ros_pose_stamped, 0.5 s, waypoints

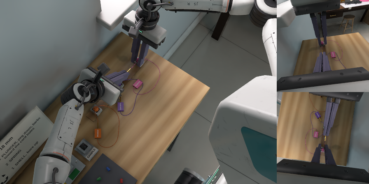R 535 -256 50, -1 21 -98, 100 4 0, 16. L 539 -188 37, 3 -76 -64, -100 -4 0, 2. Base. Camera 220 162 907, 25 -35 -90, -78 -63 2
right_pose: {position: {x: 0.5353, y: -0.2557, z: 0.0502}, orientation: {x: -0.689, y: -0.718, z: -0.072, w: 0.076}}
right_gripper: {position: 0.0156}
left_pose: {position: {x: 0.5386, y: -0.1876, z: 0.0371}, orientation: {x: 0.655, y: -0.627, z: 0.303, w: 0.293}}
left_gripper: {position: 0.0016}
base: {forward: 0.0000, left: 0.0000, turn_left: 0.000}

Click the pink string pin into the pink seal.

right_pose: {position: {x: 0.5403, y: -0.2292, z: 0.0336}, orientation: {x: -0.677, y: -0.705, z: -0.144, w: 0.152}}
left_pose: {position: {x: 0.5386, y: -0.1878, z: 0.0367}, orientation: {x: 0.655, y: -0.627, z: 0.303, w: 0.293}}
left_gripper: {position: 0.0000}
base: {forward: -0.0002, left: 0.0000, turn_left: 0.000}
